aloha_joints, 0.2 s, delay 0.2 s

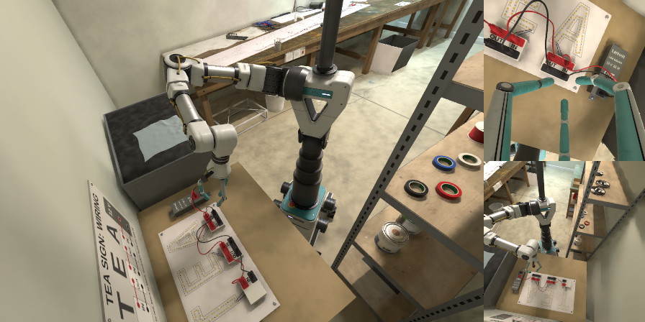R joints 123 49 -121 111 -92 77 3, 526 -228 121, 23 -17 -96, -55 -84 1, 46, tips 0 -29 200, 27 15 200, -24 14 200. Torso joints 315. Base. Camera 860 178 835, -56 -42 -72, -50 86 -11
[2.140, 0.849, -2.118, 1.936, -1.614, 1.337, 0.044, 0.26, 0.000, -0.029, 0.200, 0.027, 0.015, 0.200, -0.024, 0.014, 0.200, 0.315, 0.000, 0.000, 0.000]

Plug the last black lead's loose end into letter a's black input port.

[2.196, 0.599, -2.129, 2.196, -1.857, 1.560, 0.662, 0.31, 0.000, -0.034, 0.200, 0.029, 0.017, 0.200, -0.030, 0.017, 0.200, 0.315, 0.000, 0.000, 0.000]
